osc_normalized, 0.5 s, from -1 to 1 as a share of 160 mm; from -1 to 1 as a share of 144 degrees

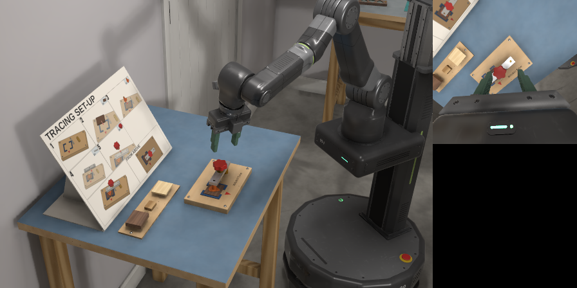R 674 109 139, 2 -20 -98, -100 -6 -1, 56. Base. Camera 1332 1294 1030, -39 -74 -55, -88 47 0

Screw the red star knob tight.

[-0.150, -0.056, 0.240, -0.133, -0.045, 0.202, -0.02, 0.000, 0.000, 0.000]
